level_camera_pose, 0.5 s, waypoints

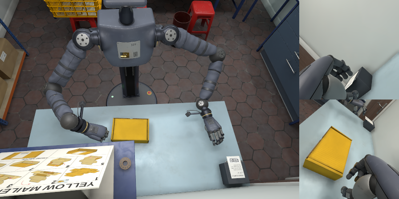R -202 930 259, 0 100 0, 99 0 -14, 10, tips 15 29 124, 15 64 125, 6 44 74, -10 40 66, -22 39 60. L 426 973 240, 32 64 -69, -3 74 67, 36, tips 15 -21 124, 21 -72 125, 4 -72 125, -12 -73 122, -27 -75 109. Base. Camera 1071, 5 89 46, 100 -6 0
R449732315500600500599500486010t500500500i500500500m500500500r500500500l500500500 L606743310532564431497574567036t500500500i500500500m500500500r500500500l500500500 B500500500

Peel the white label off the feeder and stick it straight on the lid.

Rm499500500 L631747302540545420498588548036t500501500l500499500
